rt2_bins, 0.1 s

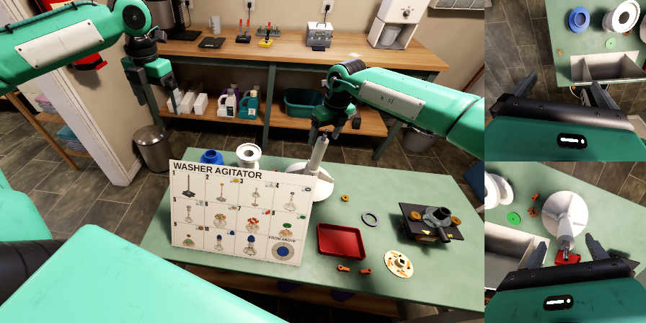R 713 -8 256, 1 -1 -100, 68 -74 1, 80. L 501 440 391, -1 0 -100, -1 -100 0, 110. Base. Camera 130 34 701, 63 27 -73, 39 -92 0

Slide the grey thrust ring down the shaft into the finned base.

0 127 125 138 130 125 127 70 128 128 128 128 128 128 0 128 128 128
